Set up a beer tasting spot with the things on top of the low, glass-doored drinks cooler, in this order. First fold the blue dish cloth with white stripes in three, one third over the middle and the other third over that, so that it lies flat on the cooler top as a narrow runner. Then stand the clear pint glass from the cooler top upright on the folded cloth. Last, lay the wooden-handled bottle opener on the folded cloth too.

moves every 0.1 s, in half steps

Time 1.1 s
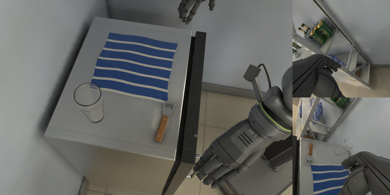C560 R541623393500600500417500445081t513490603i518589604m503590605r489590602l476588586e622579448 L535614283500600500583500555081t513510603i518411604m503410605r489410602l476412586e624566264

R504498500 L504498500
R502500502500502500500
R494506506502508500500
R479518518504518500500e486494499
R462534531506530502500e474490496
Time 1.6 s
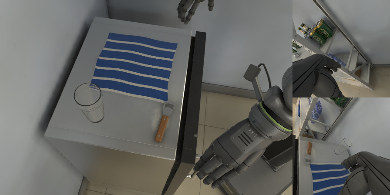C560 R540624393500600500415500447081t513490603i518589604m503590605r489590602l476588586e621578448 L535614283500600500583500555081t513510603i518411604m503410605r489410602l476412586e624566264

R446552548508542503500e463488495
R433566562508552505500e455482490
R426580574511558509500e447480488
R424590580509560513500e439480485
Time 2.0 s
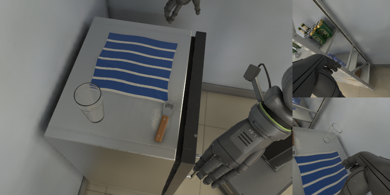C560 R530633402499600505404501470081t513490603i518589604m503590605r489590602l476588586e615576447 L535614283500600500583500555081t513510603i518411604m503410605r489410602l476412586e624566264

R428598582509556517500e430480481
R438604581506548520500e428484480
R454610574502538520500e428488480
R475616564497528516500e428496482
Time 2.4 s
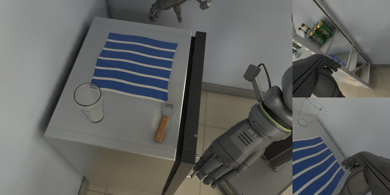C560 R518649415493599509400493498081t513490603i518589604m503590605r489590602l476588586e605573443 L535614283500600500583500555081t513510603i518411604m503410605r489410602l476412586e624566264

R496618554495518510500e430500483
R518618545492510501500e434506483
R533612538490504495500e441508485
R547602532487502487500e449510486
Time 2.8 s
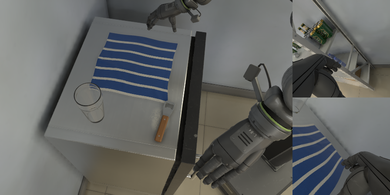C560 R517665422490599507401489506081t513490603i518589604m503590605r489590602l476588586e595573440 L535614283500600500583500555081t513510603i518411604m503410605r489410602l476412586e624566264

R552586528489502485500e457510489
R550568522491502485500e465508491
R539548515495500486500e473506492
R527528508e483504493
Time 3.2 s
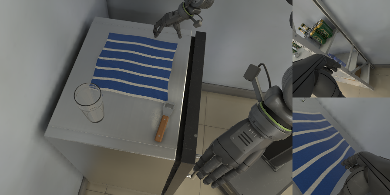C560 R525680426498600500400498507081t513490603i518589604m503590605r489590602l476588586e589575439 L535614283500600500583500555081t513510603i518411604m503410605r489410602l476412586e624566264

Re490502497
hold
hold
hold
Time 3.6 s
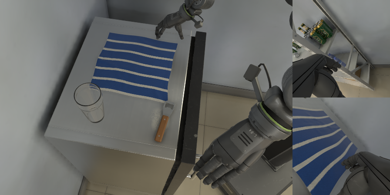C560 R527681427500600500400500507081t513490603i518589604m503590605r489590602l476588586e588575439 L535614283500600500583500555081t513510603i518411604m503410605r489410602l476412586e624566264

hold
hold
hold
R504496500
hold
hold
R504496498
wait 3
R504502500t500503501i500497501m500497500r500497500l500498501
R504506500t500509501i500491501m500491500r500491500l500494503
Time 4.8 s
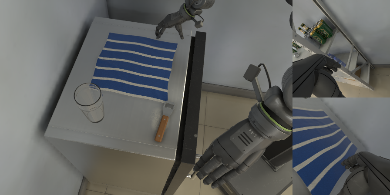C560 R527681427500600500400500507081t513490603i518589604m503589605r489589602l476587586e588574439 L535614283500600500583500555081t513510603i518411604m503410605r489410602l476412586e624566264

R504508500t500512501i500488501m500488500r500488500l500492504
R504508500t500512500i500488500m500488500r500488500
R504508498t500511500i500489500m500488500r500488500l501494503
R504510498t500512500i500489500m500488500r500488500l501491502
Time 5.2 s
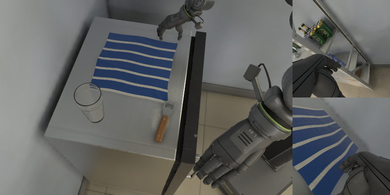C560 R527683427500600500400500507058t513504604i518574605m503575605r490575602l476580590e588576439 L535614283500600500583500555081t513510603i518411604m503410605r489410602l476412586e624566264

R504510498t500513500i500488500m500488500r500488500l500487502
R504510500t500505500i500499500m500499500r500495500l500491501
R504510500498500500500t501520497i500491499m500495499r500495500l500493500
R506510500t500501500i500497500m500496500r500497500l500498500
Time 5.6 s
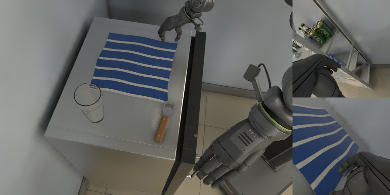C560 R527684426500600500400500507038t513516604i518566606m503567605r490565602l477567592e588577440 L535614283500600500583500555081t513510603i518411604m503410605r489410602l476412586e624566264

R506510498498498500500t500503500m500498500l500496500
R506508498t501515496i500489498m500493499l500498500
R504508498t500498500i500500499m500499500
R504508500i500502500
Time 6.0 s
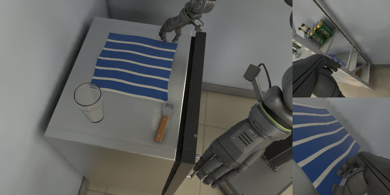C560 R528686426500600499400500506020t513526603i518557605m503561605r490562602l477564592e588579441 L535614283500600500583500555081t513510603i518411604m503410605r489410602l476412586e624566264

R504506500i500506501
hold
hold
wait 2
R504502498
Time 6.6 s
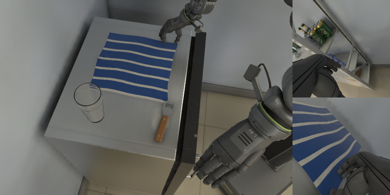C560 R528687426500600499400500506031t513518604i518562605m503562605r490562602l477564592e588580442 L535614283500600500583500555081t513510603i518411604m503410605r489410602l476412586e624566264

R504506498
R502508500502500502500
R502510500
R502508500
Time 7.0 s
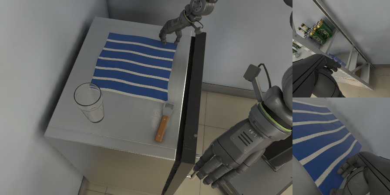C560 R528689426500600500400500506032t513518604i518562605m503562605r490562602l477564592e587581442 L535614283500600500583500555081t513510603i518411604m503410605r489410602l476412586e624566264

R504508500
R504508500
R504510500
R502510500
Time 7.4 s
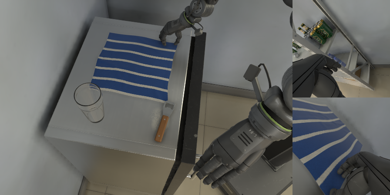C560 R528690426500600500400500506032t513518604i518562605m503562605r490562602l477564592e587583443 L535614283500600500583500555081t513510603i518411604m503410605r489410602l476412586e624566264

R502508500
R502508500
hold
hold
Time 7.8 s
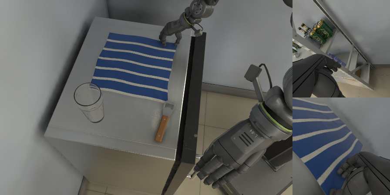C560 R528691426499600500400499506031t513517604i518561605m503562605r490562602l477564592e587584443 L535614283500600500583500555081t513510603i518411604m503410605r489410602l476412586e624566264

R502506500t500502500i500498500m500498500r500497500l500498500
R498506500t500504500i500495500m500496500r500495500l500496500
R496506500r500495500l500496500
R492506501i500496500m500496500r500495500l500495500
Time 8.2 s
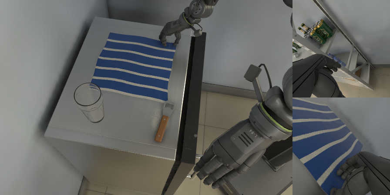C560 R527691426499600500400499506026t512519604i518558605m503558605r490558602l477560592e586584443 L535614283500600500583500555081t513510603i518411604m503410605r489410602l476412586e624566264

R492506501t500504500i500495500m500496500r500495500l500495500
R490504501r500495500l500495500
R490506501i500496500m500496500r500495500l500495500
R490506501t501504500i500496500r500495500l500495500
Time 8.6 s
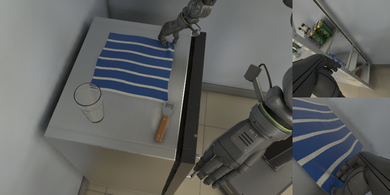C560 R525691426500600500400500506019t512521604i518552605m503554604r490552602l477554592e585584442 L535614283500600500583500555081t513510603i518411604m503410605r489410602l476412586e624566264

R490506501i500497501m500496501r500494500l500494500
R490504501t501504501i500497501m500497501r500494500l500494500
R490506501t501505500i500496500m500496500r500494500l500494500
Rt501505500i500496500m500496500r500494500l500494500
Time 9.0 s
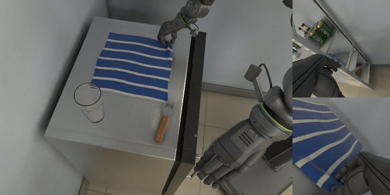C560 R524691426500600500400500506011t512524605i517547605m503549605r490545603l476547592e584584442 L535614283500600500583500555081t513510603i518411604m503410605r489410602l476412586e624566264

Rt501507500i500495500m500496500r500494500l500494500
Ri500496500m500496501r500494500l501494500
Rt500506500i500495500m500496501
Rt501504500i500495499m500495500
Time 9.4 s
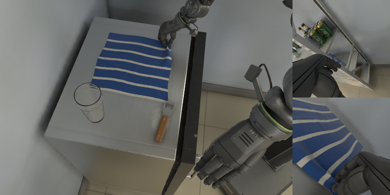C560 R523691426500600500400500506004t512527605i518542605m503545606r489539603l477541592e584584442 L535614283500600500583500555081t513510603i518411604m503410605r489410602l476412586e624566264

Rt501502500m500496500
Rt501510498m500497499
R502508500t501512497i500497499l500499500
R502498498500500500500t501513497
R497492492502500500500m500497499
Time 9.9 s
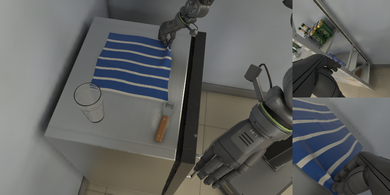C560 R523690426500600501400500506002t513528606i518540605m503545606r490538603l477540592e584584442 L535614283500600500583500555081t513510603i518411604m503410605r489410602l476412586e624566264

R491484483506498498500m500496499
R486474471512498497500t500511497i499496498
R481464459516498495500m501496498
R474462448522500494500
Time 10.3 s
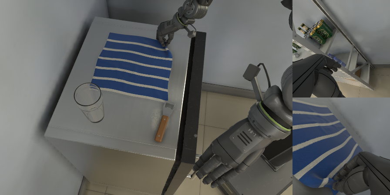C560 R521687422502600507400501505000t513530605i518542605m503543606r490538603l477539592e581580438 L535614283500600500583500555081t513510603i518411604m503410605r489410602l476412586e624566264

R465464437528500494500
R460468429531500491500e418460396
R456470425533500491500e417464384
R458472421531498491500e425474390
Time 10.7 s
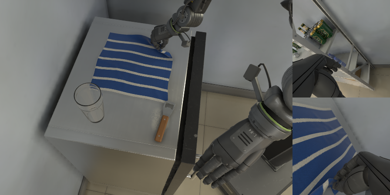C560 R514682413505597523400504506000t513531605i518543605m504543606r490538603l477539592e570573423 L534614283500600500583500555081t513510603i518411604m503410605r489410602l476412586e624566264

R457476417531498491500e436492407
R461478415527498492500e449508434
R467480416523500492500e458522455
R479486415516500495500e466532479
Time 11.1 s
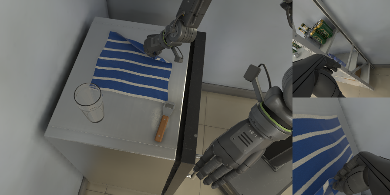C560 R508678400509592538400507506000t513531605i518543605m504543606r490538603l477539592e561573410 L535614283500600500583500555081t513510603i518411604m503410605r489410602l476412586e624566264

R495492416510500497500e473530484
R522498424e479522486
R545506436e484522497
R557520455e487530511
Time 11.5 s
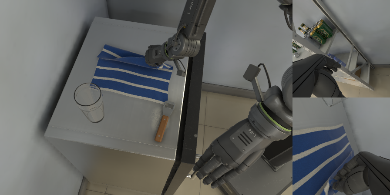C560 R510678390510591541401508507000t513531605i518543605m504543606r490538603l477539592e558576408 L534614283500600500583500555081t513510603i518411604m503410605r489410602l476412586e624566264

R556532471e485538515
R541540487
R528540496
R514530499
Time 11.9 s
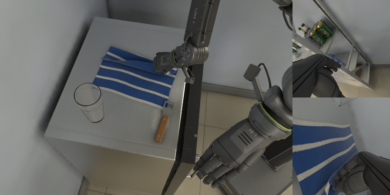C560 R517684386510591541401508507000t513531605i518543605m504543606r490538603l477539592e556582410 L535614283500600500583500555081t513510603i518411604m503410605r489410602l476412586e624566264

hold
R504504500500500500500
R504500500
hold
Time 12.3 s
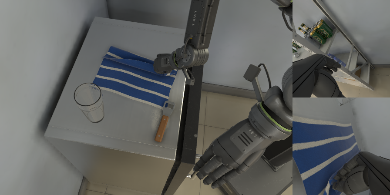C560 R518686386510591541401508506000t513531605i518543605m504543606r490538603l477539592e555583410 L535614283500600500583500555081t513510603i518411604m503410605r489410602l476412586e624566264

hold
hold
R497498490502504500500
R494498480506506498500
R491500469508510497500
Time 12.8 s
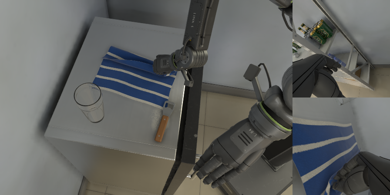C560 R517686385511590542401508509000t513531605i518543605m504543606r490538603l477539592e554583408 L535614283500600500583500555081t513510603i518411604m503410605r489410602l476412586e624566264

R491500463508510497500
R489502463508512497500
R491500467508510497500
R494500476
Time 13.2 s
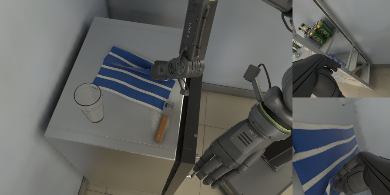C560 R516686380515588545401509514000t513531605i518543605m504543606r490538603l477539592e551584400 L535614283500600500583500555081t513510603i518411604m503410605r489410602l476412586e624566264

hold
hold
hold
hold
R507498511
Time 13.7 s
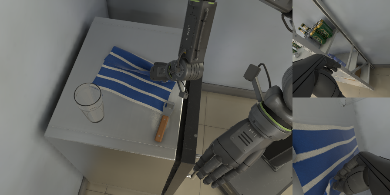C560 R515686378516588546402509516000t513531605i518543605m504543606r490538603l477539592e550585397 L535614283500600500583500555081t513510603i518411604m503410605r489410602l476412586e624566264

R512498521
R516498531
R517498533
R514498525
